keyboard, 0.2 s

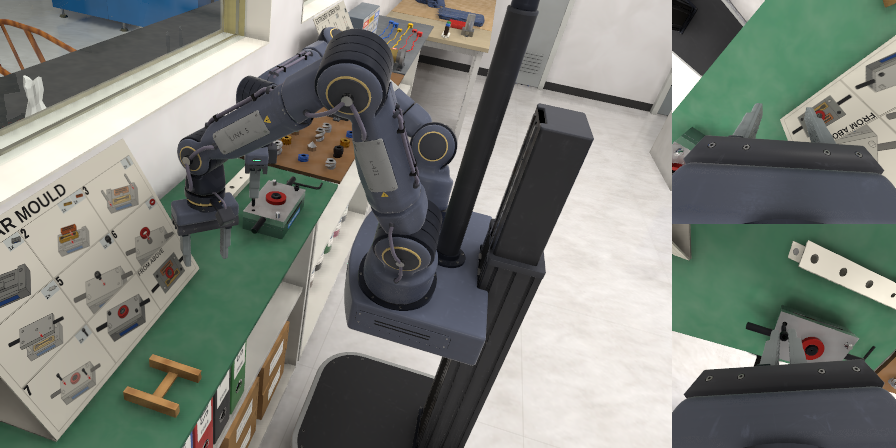R -105 618 1008, 0 100 0, -16 0 99, 12. L -168 637 784, 0 100 0, -88 0 -48, 61. Base. Camera 724, 7 56 82, 99 -13 0

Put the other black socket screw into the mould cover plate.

R> f5 x12
